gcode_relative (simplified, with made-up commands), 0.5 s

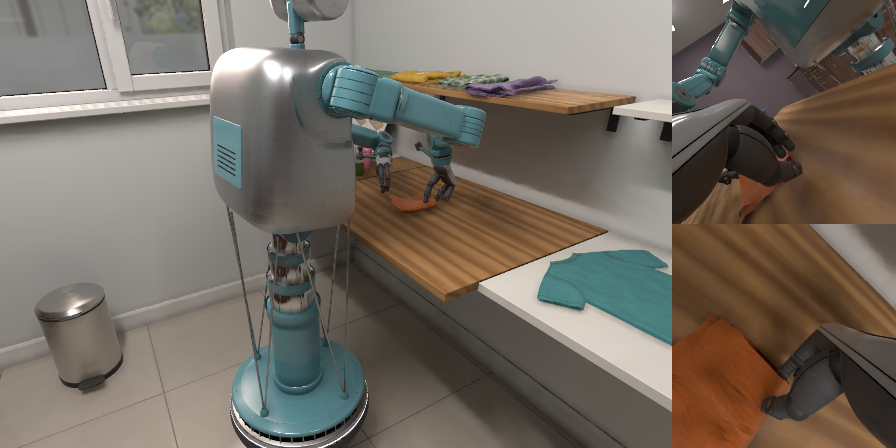R 512 -80 806, -43 12 -90, 86 -23 -45, 15, tips 14 16 125, 17 48 125, 6 44 74. L 446 100 819, -27 -41 -87, 48 73 -49, 16, tips 15 -31 125, 21 -62 126, 4 -62 125. Base. Camera -500 -982 1328, 51 75 -41, 82 -57 -2

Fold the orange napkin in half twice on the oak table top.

T1 G91 G1 X-0.5 Y0.4 Z0.2 A-0.2 B-0.3 C0.0 S0.0
T1 M100 (thumb) 1.8 20.3 -0.8
T2 G91 G1 X0.0 Y0.0 Z0.0 A0.0 B0.0 C0.0 S16.3
